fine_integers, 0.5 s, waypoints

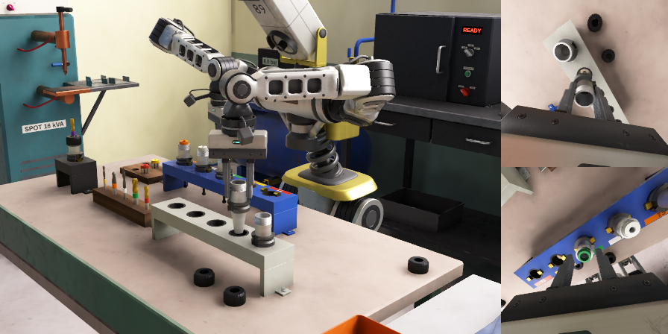R 315 -1 159, 0 0 -100, -30 -95 0, 40. L 520 322 173, 0 0 -100, 74 -67 0, 31. Base. Camera 1236 1234 561, -61 -74 -28, -77 63 0
31539,-105,15946,-31046,4775,-13,4040,51966,32155,17346,-28700,-12714,-3,3134,0,0,0

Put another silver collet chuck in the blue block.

31453,-2990,18967,-31030,4770,-56,4640,49258,29029,22612,-29813,-9837,1,2131,-3,0,0
